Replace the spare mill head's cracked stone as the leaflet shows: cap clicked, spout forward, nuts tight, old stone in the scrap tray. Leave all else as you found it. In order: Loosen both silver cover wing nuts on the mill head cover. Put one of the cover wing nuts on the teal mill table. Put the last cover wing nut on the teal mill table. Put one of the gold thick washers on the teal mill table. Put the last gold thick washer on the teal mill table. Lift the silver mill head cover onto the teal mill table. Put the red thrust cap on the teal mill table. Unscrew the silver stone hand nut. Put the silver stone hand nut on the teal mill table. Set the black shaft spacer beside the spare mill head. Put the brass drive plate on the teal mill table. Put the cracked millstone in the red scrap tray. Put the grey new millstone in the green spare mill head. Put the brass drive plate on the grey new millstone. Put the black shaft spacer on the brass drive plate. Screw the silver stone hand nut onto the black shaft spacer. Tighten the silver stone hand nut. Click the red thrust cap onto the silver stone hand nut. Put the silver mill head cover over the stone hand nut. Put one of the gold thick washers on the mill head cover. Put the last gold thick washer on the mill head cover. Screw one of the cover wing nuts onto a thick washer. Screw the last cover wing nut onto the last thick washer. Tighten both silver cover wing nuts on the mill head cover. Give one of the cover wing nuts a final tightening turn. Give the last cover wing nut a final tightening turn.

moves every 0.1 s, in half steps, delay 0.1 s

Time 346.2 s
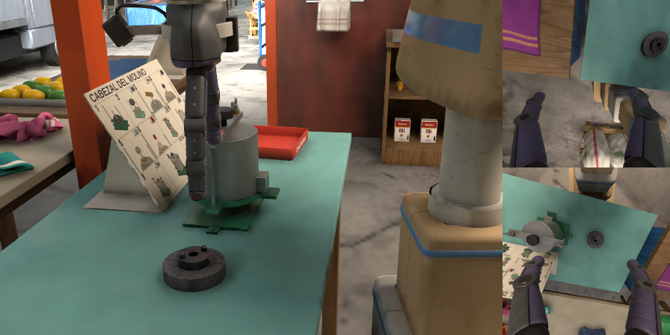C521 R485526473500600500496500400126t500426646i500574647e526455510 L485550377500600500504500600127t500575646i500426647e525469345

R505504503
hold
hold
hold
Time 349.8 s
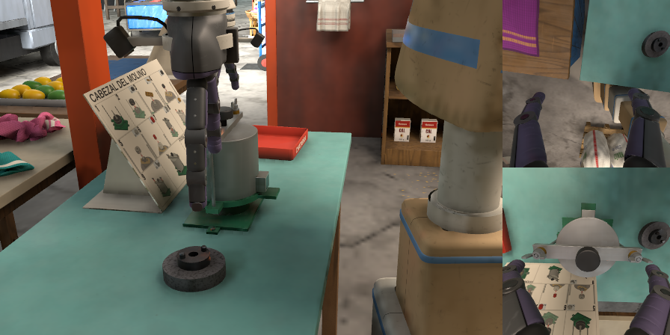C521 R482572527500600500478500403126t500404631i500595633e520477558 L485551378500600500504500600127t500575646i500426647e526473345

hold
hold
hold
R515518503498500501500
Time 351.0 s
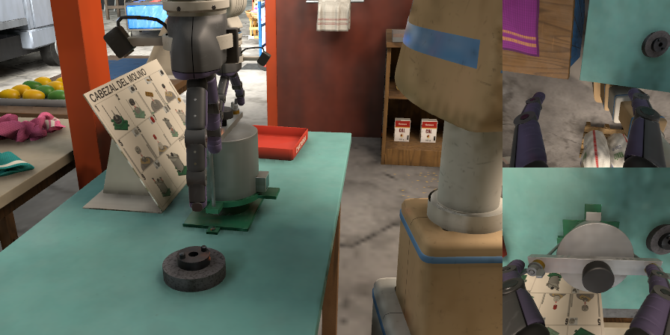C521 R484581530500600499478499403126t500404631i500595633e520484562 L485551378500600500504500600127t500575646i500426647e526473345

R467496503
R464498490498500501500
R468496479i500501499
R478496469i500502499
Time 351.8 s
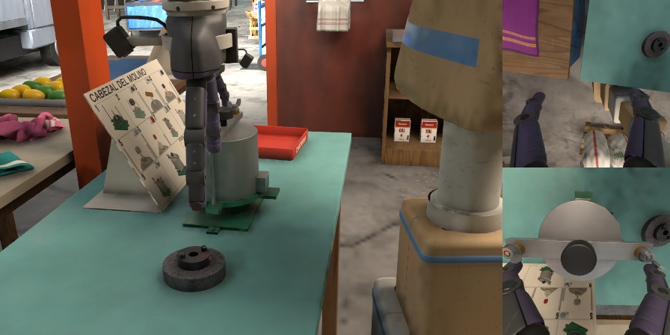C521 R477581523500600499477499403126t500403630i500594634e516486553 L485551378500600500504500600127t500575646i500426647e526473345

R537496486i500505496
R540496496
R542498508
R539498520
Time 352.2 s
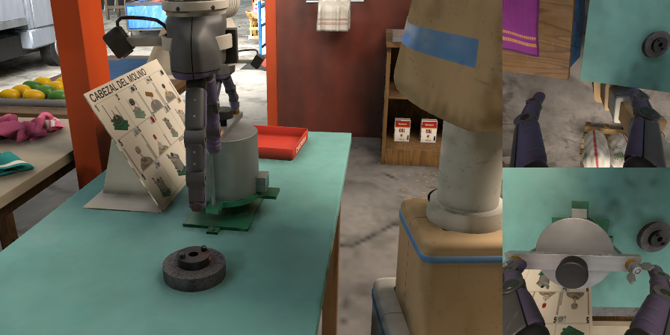C521 R483581521499600499477499403126t500407633i500598631e518486557 L485551377500600500504500600127t500575646i500426647e526473345

R529498530t500498499
R516498536t500497498i500500499 L502496503
R501500537e507496512
R489498534t500496497i500499500
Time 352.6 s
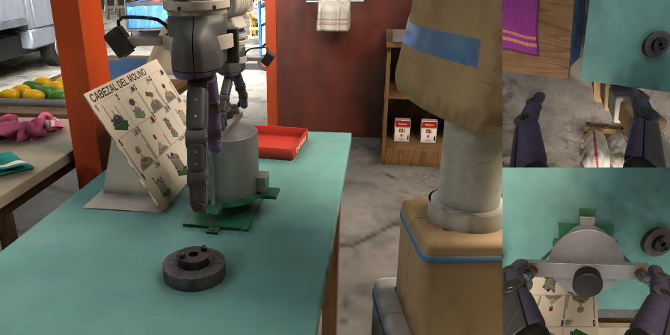C521 R486581526499600498478498402126t500407633i500597632e520486562 L485551377500600500504500600127t500575646i500426647e526473345

R478498527t500496497i500501499
R471498518
R467498506t500496497
R465496495
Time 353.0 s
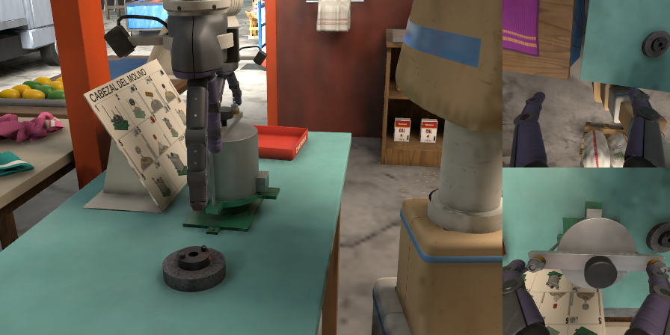C521 R481581531500600499478499403126t500403630i500596633e520486561 L485551378500600500504500600127t500575646i500426647e526473345

R466496483
R475496471
R487496464t500502502
R500496462t500503502i500504497
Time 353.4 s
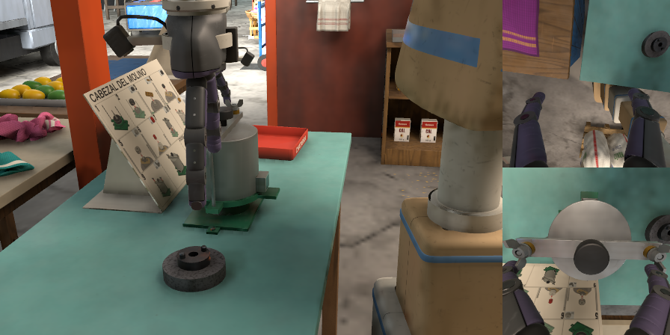C521 R476581527500600499477499403126t500400628i500594634e517486555 L485551378500600500504500600127t500575646i500426647e526473345

R513496464t500504503
R526496472t500504503i500505496
R535496480t500504504
R539496492t500504503i500505496
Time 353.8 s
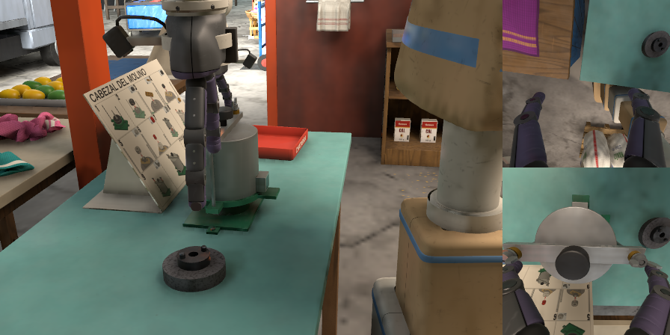C521 R479581522499600499477499403126t500403631i500594633e516486555 L485551378500600500504500600127t500575646i500426647e526473345

R542496502
R540496515i500505496
R534498527e512494521
R522500534t500498498i500504497
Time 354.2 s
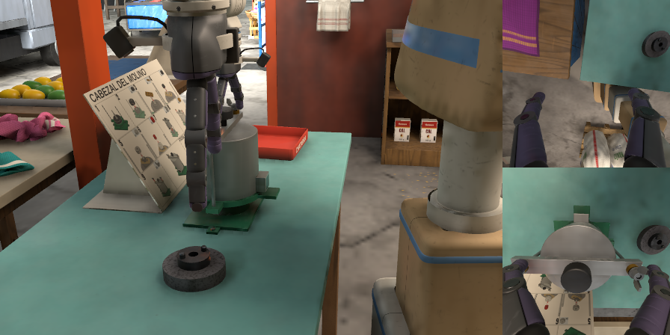C521 R485580522499600499478498403126t500408633i500596632e518486559 L485551377500600500504500600127t500575646i500426647e526473345

R510500538t500497498
R496498537t500496497
R482498532t500495497
R473498521i500501499
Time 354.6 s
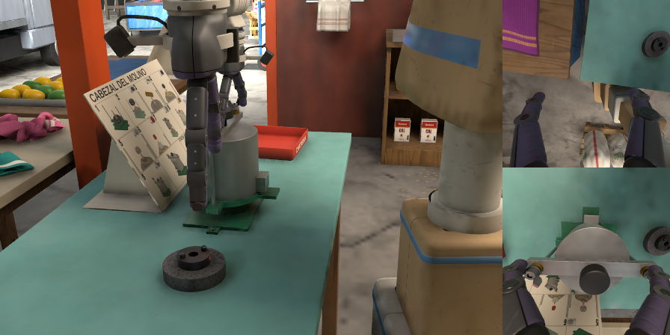C521 R485581529500600498478498402126t500406632i500598631e521485563 L485551377500600500504500600127t500575646i500426647e526473345

R467498510
R468496498t500497498i500500499
R469496489
R477496487i500501499
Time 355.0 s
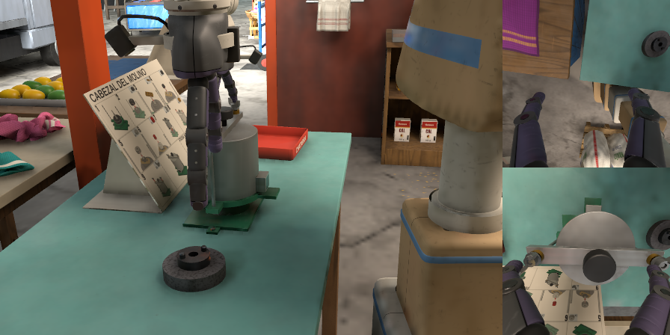C521 R479581530500600499478499403126t500401629i500594633e519486559 L485551378500600500504500600127t500575646i500426647e526473345

Rt500502501
Ri500504497
R502496496t500503502i500504497
Rt500504503
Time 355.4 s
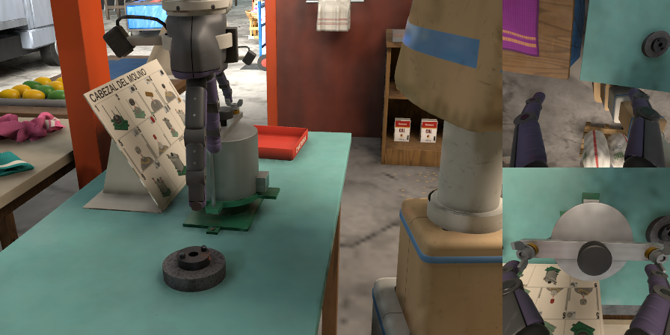C521 R477581529500600499477499403126t500401629i500594633e518486558 L485551378500600500504500600127t500575646i500426647e526473345

Ri500505497
R497496487t500504503
R493496475t500504503i500505496
R494496467i500505496
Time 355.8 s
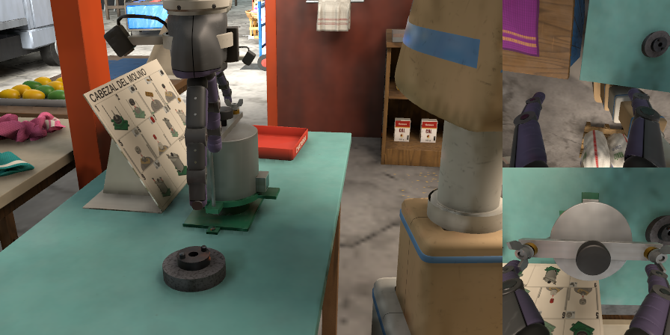C521 R477581528500600499477499403126t500402630i500594634e517486556 L485551378500600500504500600127t500575646i500426647e526473345

R500496462t500505504
R515496465i500506495
R528496470i500506496
R536496484
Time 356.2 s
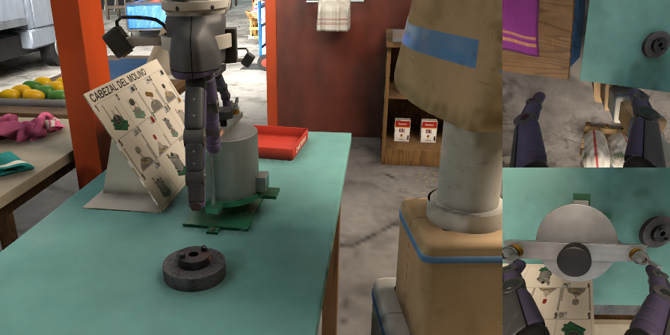C521 R477581522500600499477499403126t500405632i500595633e516486554 L484551378500600500504500600127t500575646i500426647e526473345

R542498495
R542498508
R539498520t500499499i500501499e511492520
R528498532t500497498i500500499e512492521
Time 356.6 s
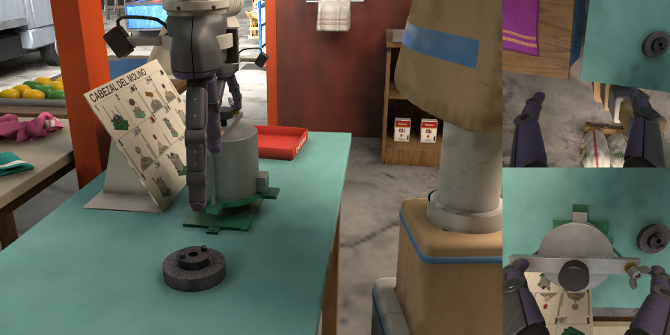C521 R484580522499600499478498403126t500409635i500600630e518486558 L485551377500600500504500600127t500575646i500426647e526473345

R517498538t500495496i500499500
R504498538t500494496i500498500
R493498536502500499500t500494496i500499500
R478498527t500495496
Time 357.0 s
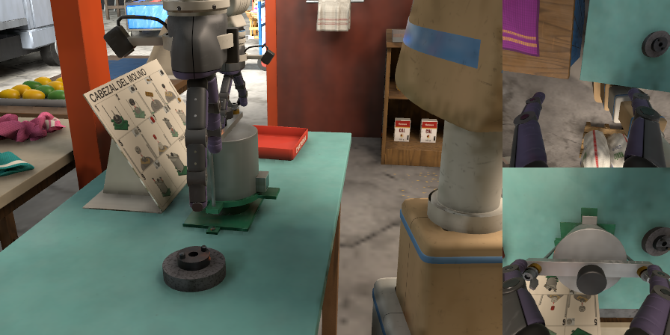C521 R486580529500600498478498402126t500406632i500595633e521485563 L485551377500600500504500600127t500575646i500426647e526473345

R469498519
R467498506t500496497
R463498496
R469496484
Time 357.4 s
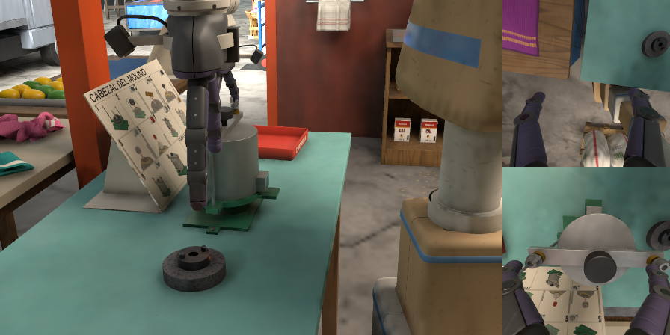C521 R480581531500600499478499403126t500401629i500595633e520485561 L485551378500600500504500600127t500575646i500426647e526473345

R473496473t500502501
R485496466t500503502
R497496461t500504503i500504497
R513496464t500505504i500505497
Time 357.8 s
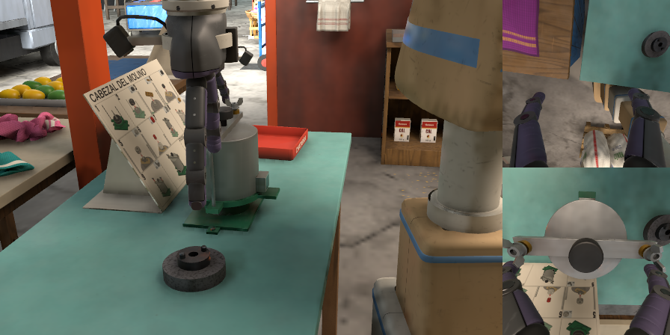C521 R476581525500600499477499403126t500400628i500594634e516486554 L485551378500600500504500600127t500575646i500426647e526473345

R525496470t500505504i500506496
R535496480t500505504
R540496489t500504503
R542496502
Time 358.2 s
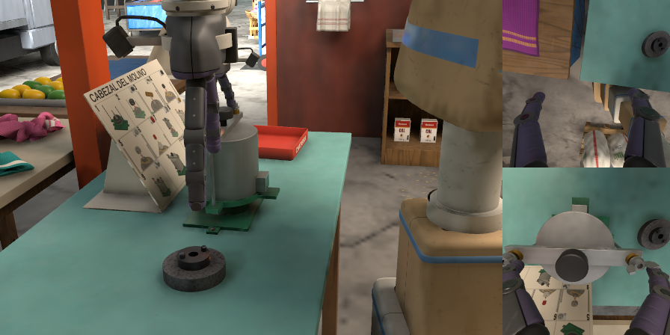C521 R480580521499600499478499403126t500405632i500597632e517486555 L485551378500600500504500600127t500575646i500426647e526473345

R541498516t500501501
R532498528
R520498535t500498499i500501499
R507500538t500496498e510494515
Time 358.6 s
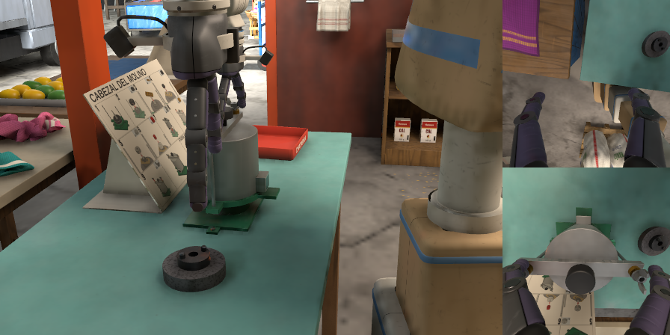C521 R486580524499600499478499403126t500408634i500598631e519486560 L485551377500600500504500600127t500575646i500426647e526473345

R496500537t500495497i500500499
R484498531t500495496
R475498523t500496496i500500499
R474498513i500501499
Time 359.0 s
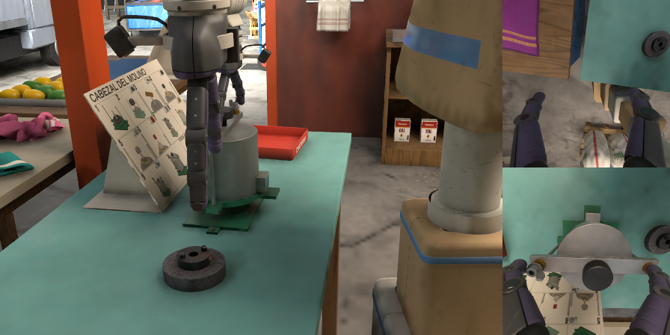C521 R483580530500600499478499402126t500404631i500595633e520485563 L485551377500600500504500600127t500575646i500426647e526473345

R482498504
R500496497t500500501i500502499
R518494496t500501501i500501499
R520488497
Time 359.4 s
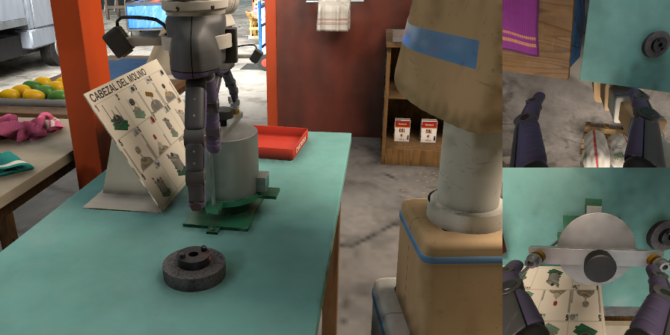C521 R482580530500600499478499403126t500403631i500596633e520485562 L485551378500600500504500600127t500575646i500426647e526473345

R512480498
R503466500
R502450499i500501499
R503446500
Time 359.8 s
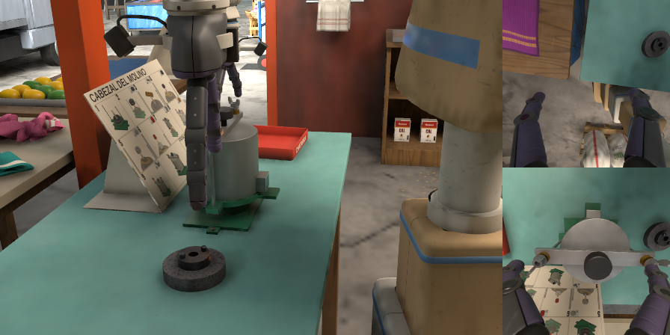C521 R483575530499600499478499403126t500404631i500595633e521483563 L485551378500600500504500600127t500575646i500426647e526473345

R503450500
R503466500
hold
Ri500502499
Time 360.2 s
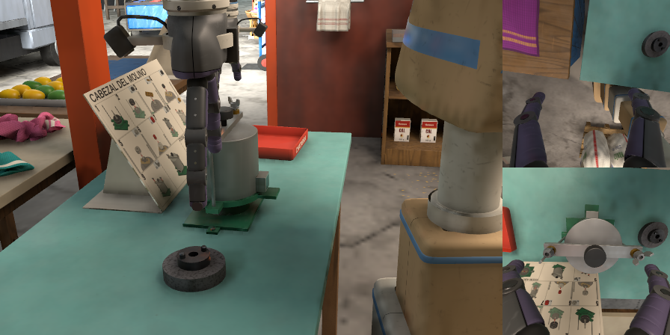C521 R483567530499600499478499403126t500404631i500594633e523478563 L485551378500600500504500600127t500575646i500426647e526473345

R503498500
hold
Rt500502502i500499501
Rt500508507i500492506
Rt500515511i500485510
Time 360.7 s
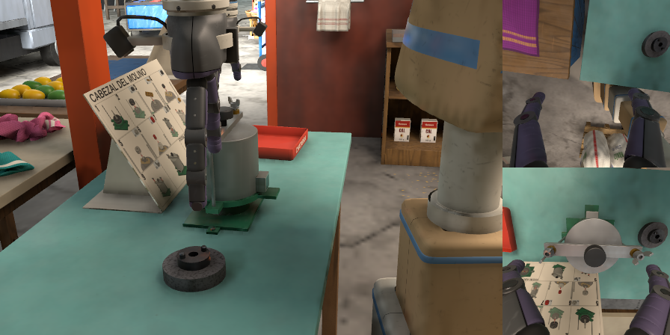C521 R483567530500600499478499403126t500405632i500595633e523478563 L485551378500600500504500600127t500575646i500426647e526473345

Rt500518512i500481512
Rt500514509i500485509
hold
hold
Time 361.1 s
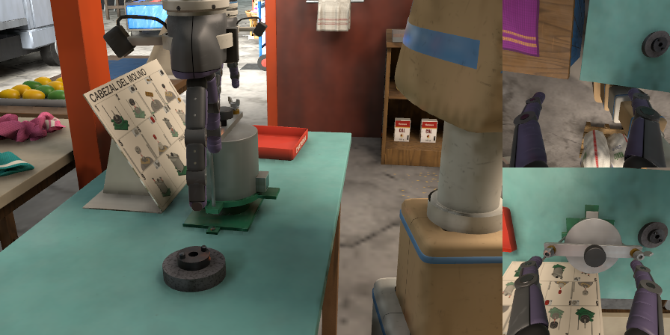C521 R483567530500600499478499403126t500424645i500577645e523478563 L485551378500600500504500600127t500575646i500426647e526473345

Rt500501500
Rt500502499i500497500
R505498506500486500500t500512499i500488500
R506498513500464500500i500488500
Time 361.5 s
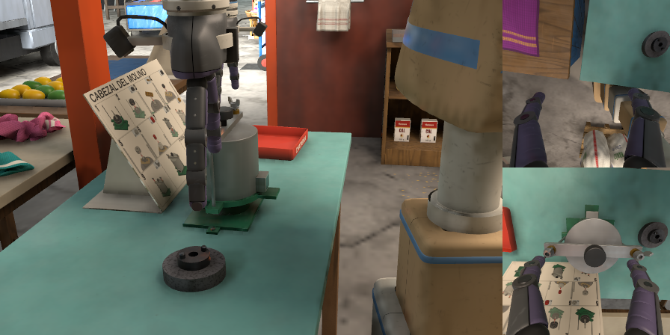C521 R483567531500600499481499402123t500430646i500570647e523478563 L485551378500600500504500600127t500575646i500426647e526473345

R506500521500440500500t500511500i500489500e505490503
R508502529500418500500t500507500i500489500e508488507
R509500534500406500500t500506500i500489500
R510500535501402502500t500505500i500489500e510502515
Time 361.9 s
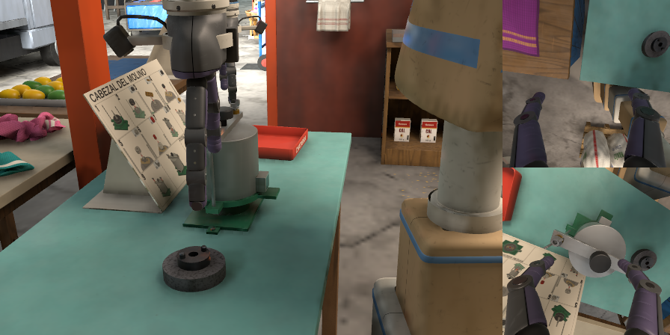C521 R484568536501600499535499406095t500443646i500554647e525475565 L485551378500600500504500600127t500575646i500426647e526473345

R509502534501400502500t500505500i500489499
R510502535500398500500t500507500i500489494e508508517
R509500537500398500500t500508500i500488489e508506517
R510502535501398502500t500508499i500487486e509508518
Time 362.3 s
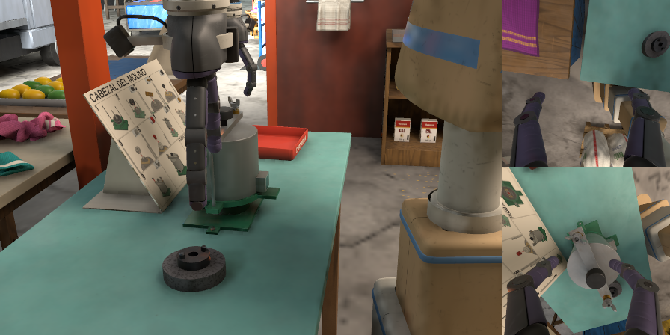C521 R485568543501600499588499452072t500451646i500539641e528476570 L485551378500600500504500600127t500575646i500426647e526473345

R508504532501404502500t500508495i500489489e510506515
R508506529501414502500t500508492i500490494e507506512
R506512521500436500500t500509490i500498498e502512509
R506522511500462500500t500511489i500495500e497522505
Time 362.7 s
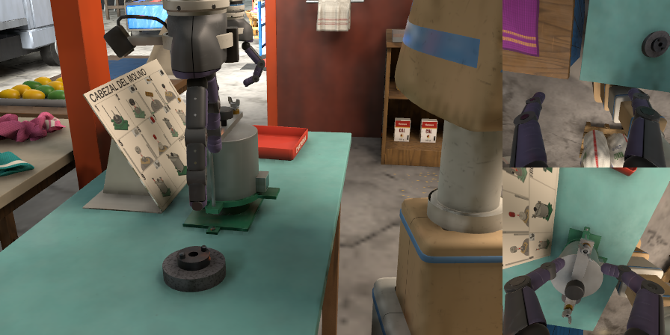C521 R486570549500600500599500510048t500462638i500527631e530478573 L485551378500600500504500600127t500575646i500426647e526473345

R504522505500484500500t500509492i500497500e494524502
R502514503500494500500t500507496
R503506500t500505499
Rt500497503i500494498
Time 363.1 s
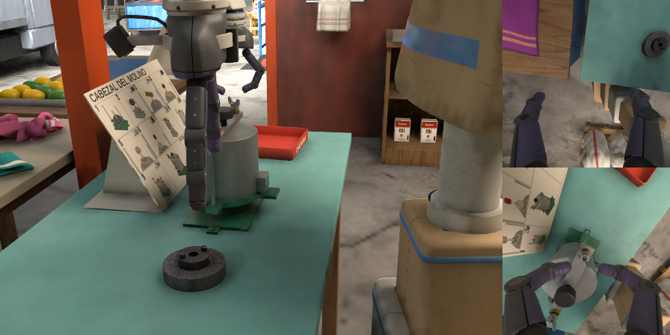C521 R486574550501600500598499518036t500472630i500525631e530481574 L485551378500600500504500600127t500575646i500426647e526473345

Rt500498502i500499500
Rt500503499
hold
hold
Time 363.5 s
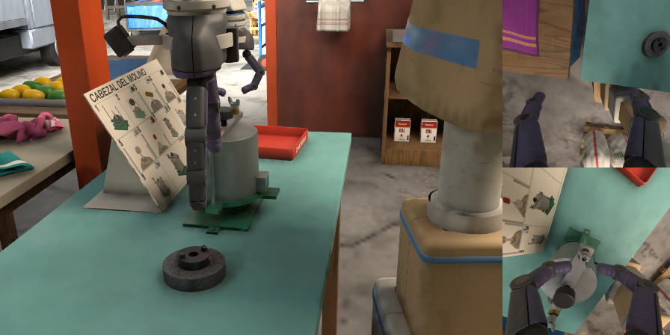C521 R487574550501600500598500518032t500474631i500523630e530481574 L485551378500600500504500600127t500575646i500426647e526473345

R501516502501490502500i500501500
R500532500501482502500e488530497
R500538500500486500500e488534497
R501530502e492528499
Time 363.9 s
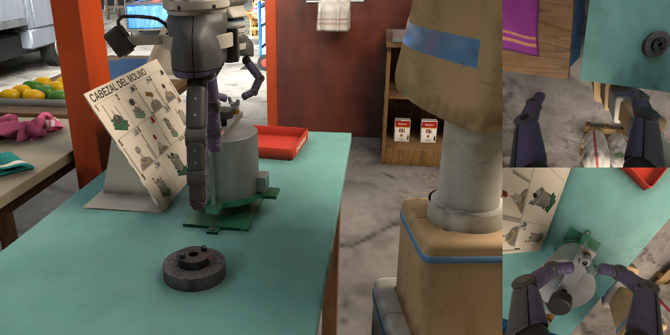C521 R486580550500600500597500526032t500475630i500524631e528485574 L485551378500600500504500600127t500575646i500426647e526473345

R503516500
hold
hold
R504498499
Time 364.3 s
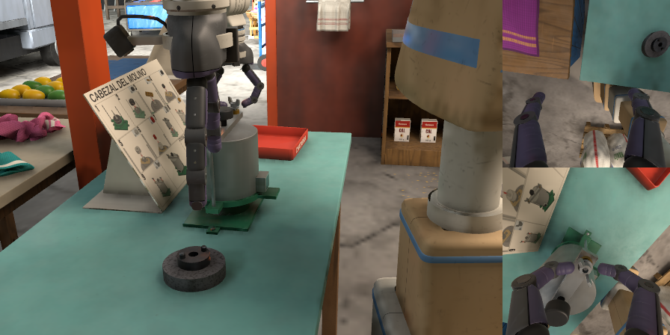C521 R486582550500600500596500526032t500475630i500524631e528487574 L485551378500600500504500600127t500575646i500426647e526473345

Rt500505500i500495500
hold
Ri500495500
Rt500503500i500495500
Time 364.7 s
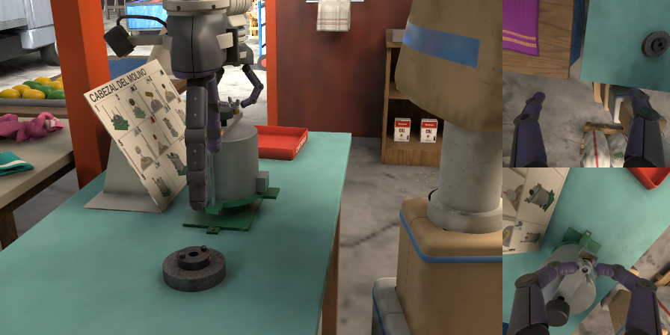C521 R486582550500600500596500526023t500480630i500519631e528487574 L485551378500600500504500600127t500575646i500426647e526473345

Ri500495500
Rt500503500i500495500
Rt500503500i500495500
Rt500499499i500499499
Rt500502498i500495497
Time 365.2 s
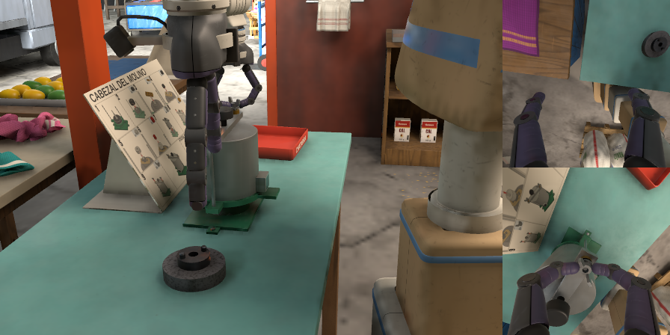C521 R486582550500600500596500526016t500482630i500515631e528487574 L485551378500600500504500600127t500575646i500426647e526473345

hold
Rt500504498i500495498
hold
Rt500503499
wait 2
R503496500
R503492500
R503480500
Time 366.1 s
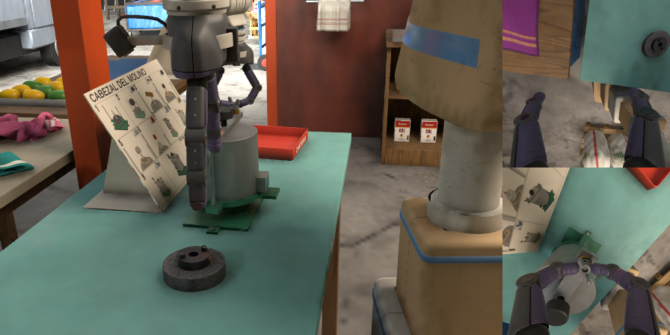C521 R486582550500600500596500526015t500482630i500514630e528487574 L485551378500600500504500600127t500575646i500426647e526473345

R502468499t500504499i500494498
R502454499
R504448502500502500500t500506498i500492497
R512470516500510500500t500506497i500491496
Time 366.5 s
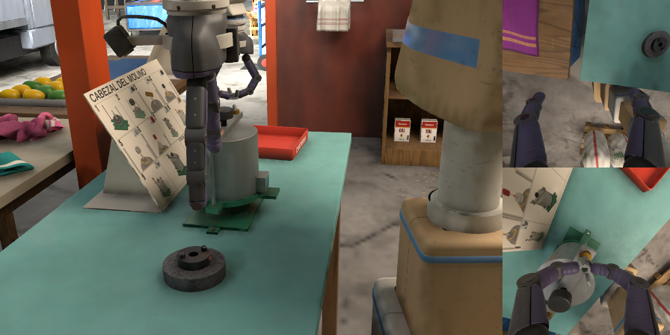C521 R486575550500600500596500526014t500483630i500513631e529484575 L485551378500600500504500600127t500575646i500426647e526473345

R525506534500518500500t500507496i500490494
R536550548500526500500t500508496i500489494
R538580554500530500500i500488493
R539594556500532500500
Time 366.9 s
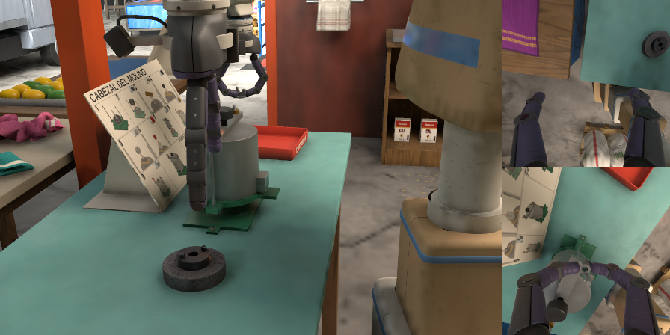C521 R492582559500600500600500509014t500483631i500514631e535488582 L485551378500600500504500600127t500575646i500426647e526473345

R539600556500532500500
R539606556501532502500
R535606551501528502500
R529612540500522503500
